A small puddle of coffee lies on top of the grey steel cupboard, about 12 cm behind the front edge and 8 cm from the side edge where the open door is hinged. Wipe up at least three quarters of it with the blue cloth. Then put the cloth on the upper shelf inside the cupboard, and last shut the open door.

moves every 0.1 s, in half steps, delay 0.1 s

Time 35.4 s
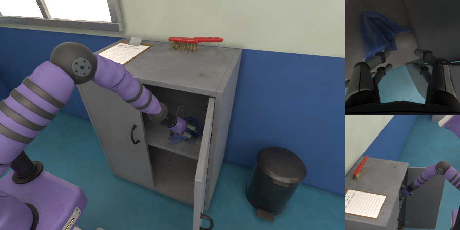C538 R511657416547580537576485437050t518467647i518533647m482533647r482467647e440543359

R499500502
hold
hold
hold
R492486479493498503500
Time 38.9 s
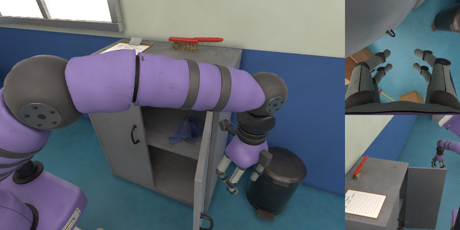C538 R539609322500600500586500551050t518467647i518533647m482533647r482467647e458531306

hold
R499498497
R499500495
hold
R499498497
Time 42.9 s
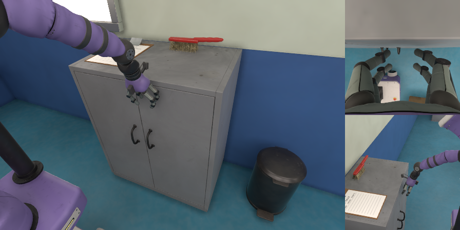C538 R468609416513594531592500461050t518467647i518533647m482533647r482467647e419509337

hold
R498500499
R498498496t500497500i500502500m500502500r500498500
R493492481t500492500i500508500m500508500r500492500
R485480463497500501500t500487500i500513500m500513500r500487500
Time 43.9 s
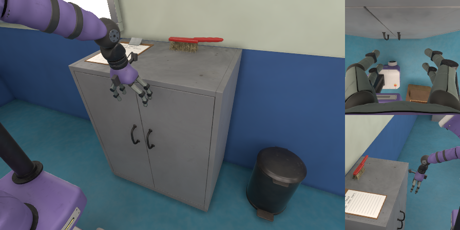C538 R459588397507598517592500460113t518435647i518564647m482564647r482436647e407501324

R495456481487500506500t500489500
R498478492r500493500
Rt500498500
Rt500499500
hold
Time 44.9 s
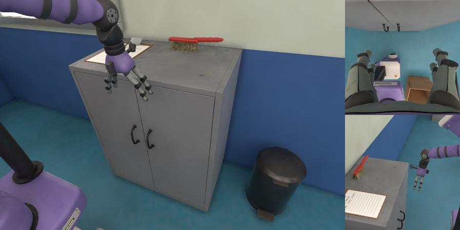C538 R459584396505599513592500460126t518426647i518574646m482574646r482426647e407501324

hold
hold
hold
hold
hold
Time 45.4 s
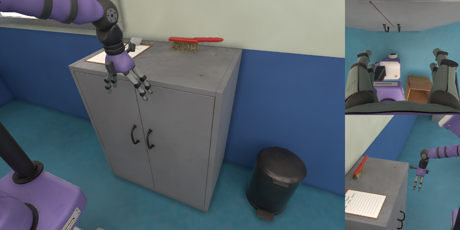C538 R459584396505599513592500461126t518426647i518574646m482574646r482426647e407501324

hold
R501500498
hold
hold
R496498502
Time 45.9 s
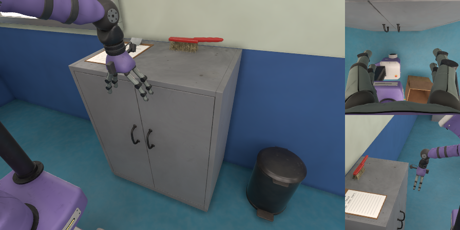C538 R459584396505599513592500461126t518426647i518574646m482574646r482426647e407501324

hold
R501500498
R503500495
hold
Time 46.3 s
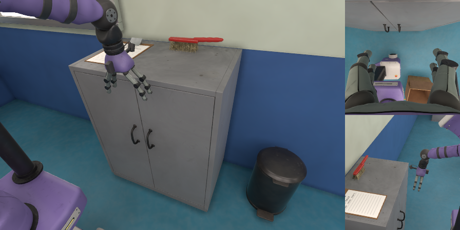C538 R458584396505599513592500460126t518426647i518574646m482574646r482426647e407501324

hold
hold
R499500502
done
